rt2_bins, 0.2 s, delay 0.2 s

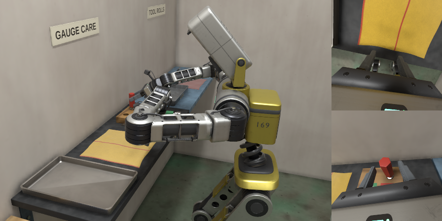R 564 -351 964, 86 4 -50, 5 -100 0, 62. L 369 47 938, 24 -3 -97, -11 -99 0, 60. Base. Camera 73 1161 1553, 19 -90 -39, -98 -21 1

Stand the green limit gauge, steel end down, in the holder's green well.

0 110 127 130 128 156 127 111 128 128 128 128 128 128 116 128 128 128
